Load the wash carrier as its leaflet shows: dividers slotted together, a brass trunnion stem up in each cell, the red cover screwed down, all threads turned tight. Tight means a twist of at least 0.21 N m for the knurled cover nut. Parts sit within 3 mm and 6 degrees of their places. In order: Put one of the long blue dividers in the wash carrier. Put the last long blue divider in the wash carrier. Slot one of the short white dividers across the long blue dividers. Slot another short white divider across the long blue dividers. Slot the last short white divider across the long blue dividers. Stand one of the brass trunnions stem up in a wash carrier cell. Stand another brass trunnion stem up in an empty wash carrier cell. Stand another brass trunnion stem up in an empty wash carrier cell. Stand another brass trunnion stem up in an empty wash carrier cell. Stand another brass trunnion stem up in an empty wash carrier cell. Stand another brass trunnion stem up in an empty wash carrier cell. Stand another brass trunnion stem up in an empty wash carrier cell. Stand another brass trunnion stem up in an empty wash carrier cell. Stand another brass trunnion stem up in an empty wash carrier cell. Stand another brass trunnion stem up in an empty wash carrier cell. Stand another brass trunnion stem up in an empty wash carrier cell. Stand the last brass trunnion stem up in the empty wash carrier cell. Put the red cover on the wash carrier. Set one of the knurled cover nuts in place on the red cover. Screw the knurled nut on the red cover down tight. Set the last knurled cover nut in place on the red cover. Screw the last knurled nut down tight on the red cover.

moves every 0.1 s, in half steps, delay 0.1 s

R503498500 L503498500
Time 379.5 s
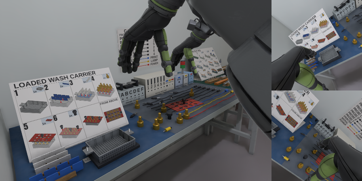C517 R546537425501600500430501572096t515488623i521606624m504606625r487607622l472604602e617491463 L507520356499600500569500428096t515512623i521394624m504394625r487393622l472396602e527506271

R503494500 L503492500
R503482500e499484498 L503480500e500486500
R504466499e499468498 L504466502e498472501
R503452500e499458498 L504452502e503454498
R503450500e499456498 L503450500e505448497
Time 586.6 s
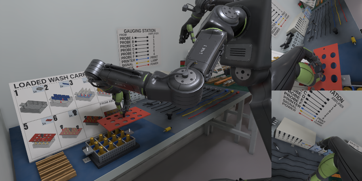C517 R577510519501600499460501592096t515488623i521606624m504606625r487607622l472604602e657465529 L479572416503600508454508411015t515470624i524442625m506440625r489457556l478458551e531533363

L433498440498496501500
L439498445
L453500457498498501500
L468504471
L486502483
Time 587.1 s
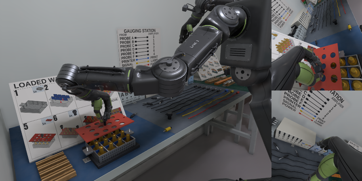C517 R577510519501600499460501592096t515488623i521606624m504606625r487607622l472604602e657465530 L463573403503600508457508410015t515470624i524442625m506440625r489457556l478458551e521527368

L498498494
hold
L503496500498498501500
hold
hold
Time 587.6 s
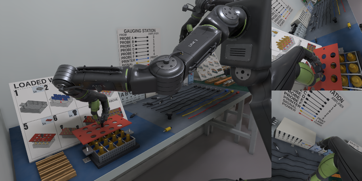C517 R577510519501600499460501592096t515488623i521606624m504606625r487607622l472604602e657465530 L463573402502600507457507410015t515470624i524442625m506440625r489457556l478458551e521526368

L514498485
L528498470501502502500
L536498460
L536500457e534504471
L529508468e524502478
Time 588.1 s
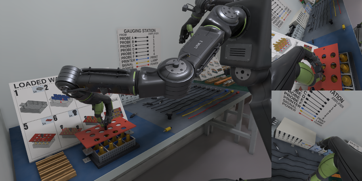C517 R577510519501600499460501592096t515488623i521606624m504606625r487607622l472604602e657465530 L469573395501600507456507410015t515470624i524442625m505440625r489457556l478458551e528528362

L517516483
L507514495498500501500
L503510500
L501506502
L502504499
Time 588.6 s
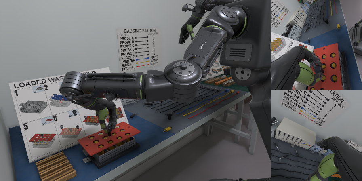C517 R577510519501600499460501592096t515488623i521606624m504606625r487607622l472604602e657465529 L471578393501600507456506410015t515470624i524442625m505440625r489457556l478458551e530530361

L504502499t503472489i497513495m500513494
L504504499
hold
hold
hold
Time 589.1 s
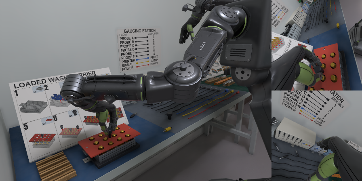C517 R577510519501600499460501592096t515488623i521606624m504606625r487607622l472604602e657465529 L471579393501600507456506410015t515470624i524441625m506439625r489457556l478458551e530530361

hold
hold
L503494500
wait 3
L503502500
L503508500
L504510499
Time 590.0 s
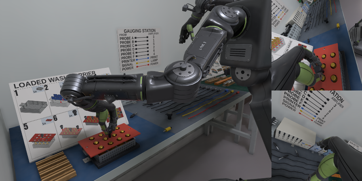C517 R577510519501600499460501592096t515488623i521606624m504606625r487607622l472604602e657465529 L471579393501600507456506410015t515470624i524441625m506439625r489457556l478458551e530530362

L502508499
L502504499
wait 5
L503500500
hold
hold
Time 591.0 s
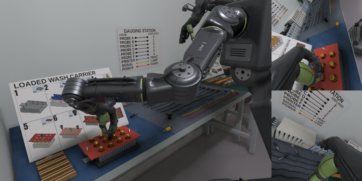C517 R577510519501600499460501592096t515488623i521606624m504606625r487607622l472604602e657465529 L471581393501600507456506410016t515471624i524441625m506439625r489457556l478458551e530531362

Lt501485496i498507498m500507497
Lt500501500i500501500m500501500
Lt500502500i500498500m500498500
Lt500504500i500496500m500496500
Lt500509500i501487500m500489500r500501502l500501501
L502494499t500515499i500481499m500482499r501504503l501502505
L503474500t500510500i500486500m500487500r500501505l500501503
L508458504t500504500m500494500r500501503l501502505
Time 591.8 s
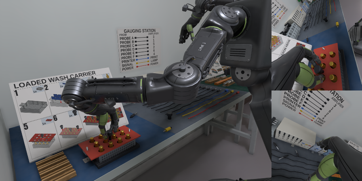C517 R577510519501600499460501592096t515488623i521606624m504606625r487607622l472604602e657465529 L471581393501600507456506410043t515483624i524426625m506425625r490459558l478460554e530530362

L531460523i499499500r500499505l501501504
L556474541
L572486557500498500500t500499500r500499503
L579494564498496501500r500500502l500500502e550524484
L582496567
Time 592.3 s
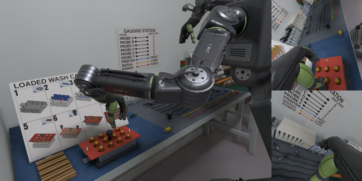C517 R577510519501600499460501592096t515488623i521606624m504606625r487607622l472604602e657465529 L481574401501600506457506410047t515484624i523422625m506422625r490459564l479461558e538534358

L583498566499498498500
L582498567499498498500r500501501
L583498569500498500500
L583498569500498500500
L583498566500498500500
